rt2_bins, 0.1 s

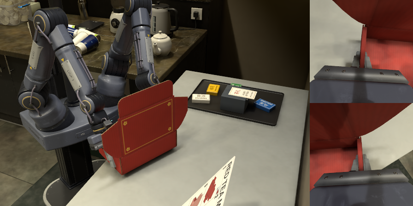R 496 -125 44, 51 -3 -86, -7 -100 -1, 9. L 497 116 44, 49 -3 -87, -7 -100 -1, 9. Base. Camera 1243 -570 796, -65 56 -51, 66 75 -3

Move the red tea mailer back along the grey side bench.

0 128 128 128 128 128 128 241 128 128 128 128 128 128 240 132 137 121
